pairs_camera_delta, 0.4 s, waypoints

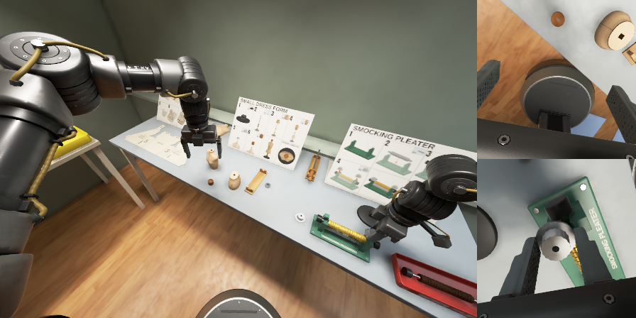R 454 249 533, 0 72 69, -69 50 -52, 36. L -133 -16 614, 0 72 69, 100 1 -1, 110. Base. Camera 1402, 0 -72 -69

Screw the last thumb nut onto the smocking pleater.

R: position x=+0 y=-1 z=+1 rotation rx=+0.1 ry=-35.3 rz=-33.9 | L: position x=+0 y=+0 z=-1 | base forward=+0 left=+0 turn_left=+0.0
